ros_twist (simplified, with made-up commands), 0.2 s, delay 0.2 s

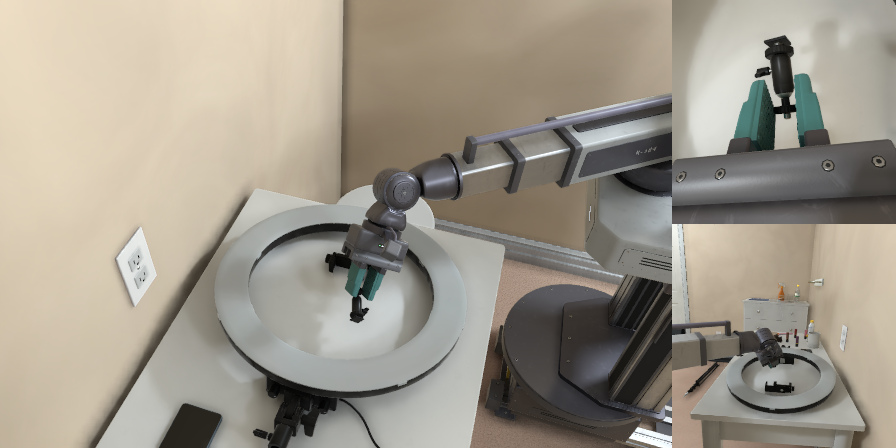R 532 455 838, 13 66 -74, 84 32 44, 20. Camera 379 1099 1680, 21 -67 -72, -95 -30 1

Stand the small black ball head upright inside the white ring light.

twist: {linear: {x: 0.027, y: 0.008, z: 0.001}, angular: {x: -0.63, y: -1.39, z: 1.04}}
gripper: {position: 0.000}
